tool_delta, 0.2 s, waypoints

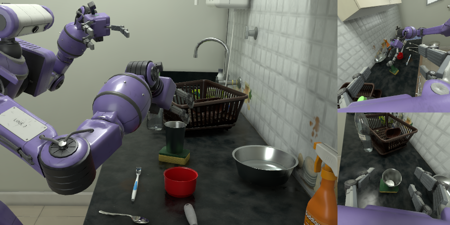R 21 320 1144, 35 58 73, 90 0 -43, 104. L -209 121 1380, 51 27 -81, -86 12 -50, 128. Camera 505, 1 28 96, 100 -3 0

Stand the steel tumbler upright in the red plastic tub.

R493500515 L500500500
